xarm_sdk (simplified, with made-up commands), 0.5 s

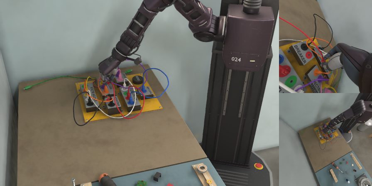R 283 -522 99, -21 -16 -97, 72 -69 -4, 0, tips 12 31 104, 14 49 106, 6 38 53, -9 35 47, -18 35 43. Base. Camera 1415 -99 829, -81 -21 -55, -24 97 -1
arm.set_servo_cartesian([283.1, -521.7, 99.4, -177.5, 14.9, 47.1])
arm.set_gripper_position(0)
arm.move_thumb(11.7, 31.1, 104.4)
arm.move_index(13.7, 49.0, 105.7)
arm.move_middle(5.6, 37.9, 52.9)
arm.move_ring(-8.7, 35.2, 47.4)
arm.move_little(-18.2, 35.0, 43.0)
base.move(0.0, 0.0, 0.0)

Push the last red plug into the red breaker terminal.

arm.set_servo_cartesian([293.9, -518.3, 108.7, -178.6, -5.7, 56.6])
arm.move_thumb(15.3, 57.7, 91.6)
arm.move_index(18.3, 22.6, 92.4)
arm.move_middle(5.6, 37.9, 52.7)
arm.move_ring(-8.8, 35.3, 47.2)
arm.move_little(-17.6, 34.2, 43.7)
